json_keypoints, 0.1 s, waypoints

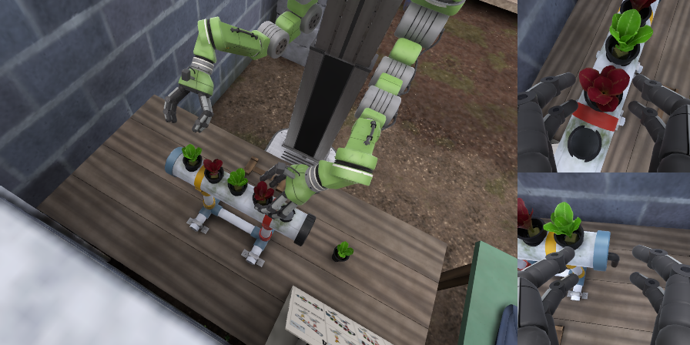R 629 -284 1138, 78 8 -62, 10 -100 0, 65, tips 19 -40 147, 18 41 147, -18 41 147, -18 -41 147. L 714 22 1130, 20 -59 -78, -95 -31 -1, 65, tips 18 41 147, 18 -40 147, -18 -40 147, -18 40 147. Base. Camera 1038 100 1825, -47 -16 -87, -45 89 8
{"right": {"points": [534.9, -292.9, 1212.4, 624.5, -241.2, 1138.1, 632.9, -326.0, 1138.1], "thumb": [18.6, -40.5, 146.7], "index": [18.4, 40.7, 146.6], "middle": [-18.4, 40.8, 146.7], "ring": [-18.4, -40.7, 146.9]}, "left": {"points": [690.1, 92.5, 1224.2, 673.4, 8.7, 1129.9, 754.3, 35.0, 1130.5], "thumb": [18.1, 40.7, 146.9], "index": [18.4, -40.3, 146.7], "middle": [-18.4, -40.4, 146.7], "ring": [-18.4, 40.0, 147.0]}, "base": [0.0, 0.0, 0.000]}

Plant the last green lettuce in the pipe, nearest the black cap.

{"right": {"points": [534.6, -292.6, 1213.0, 623.6, -240.6, 1138.4, 632.8, -324.8, 1138.6], "thumb": [18.6, -40.7, 146.7], "index": [18.4, 40.5, 146.6], "middle": [-18.4, 40.6, 146.7], "ring": [-18.4, -41.0, 146.9]}, "left": {"points": [663.2, 146.0, 1244.3, 646.0, 62.1, 1150.0, 727.2, 88.5, 1150.4], "thumb": [18.1, 41.1, 146.9], "index": [18.4, -40.8, 146.7], "middle": [-18.4, -40.5, 146.7], "ring": [-18.4, 40.5, 147.0]}, "base": [0.3, -0.6, 0.000]}
